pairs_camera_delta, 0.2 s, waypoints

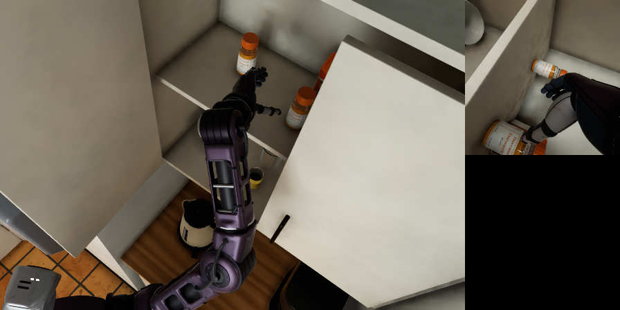R 74 -125 752, 77 -5 63, -40 -81 43, 71, tips 13 -3 105, 18 81 106, 3 81 105, -11 82 102, -23 82 89. Camera 2359, 9 -51 -86

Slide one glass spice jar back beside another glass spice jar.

position x=-41 y=-43 z=+20 rotation rx=+2.7 ry=-0.1 rz=-7.8 grip=+2 thumb thumb_x=+0 thumb_y=-1 thumb_z=+0 index index_x=+0 index_y=+1 index_z=+0 middle middle_x=+0 middle_y=+1 middle_z=+0 ring ring_x=+0 ring_y=+1 ring_z=+0 little little_x=+0 little_y=+0 little_z=+0
